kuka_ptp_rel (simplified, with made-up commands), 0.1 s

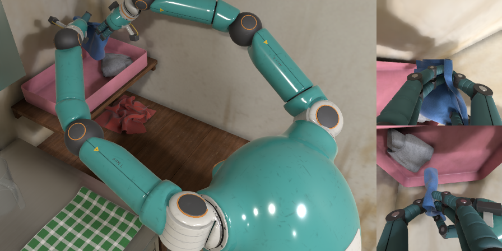R joints 137 34 -99 48 -71 55 118, 733 12 1224, 67 28 -69, -33 94 7, 0, tips 0 -24 144, 12 -6 143, -12 -6 144. L joints 109 37 -49 46 -97 41 -44, 812 39 1227, 77 -55 -32, -14 -64 75, 2, tips 0 24 144, 12 5 145, -12 5 144. Torso joints 443. Base. Camera -266 534 1848, 54 -49 -68, -66 -75 2

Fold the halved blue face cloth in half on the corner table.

R: GRIP(0.0)
L: GRIP(0.0)
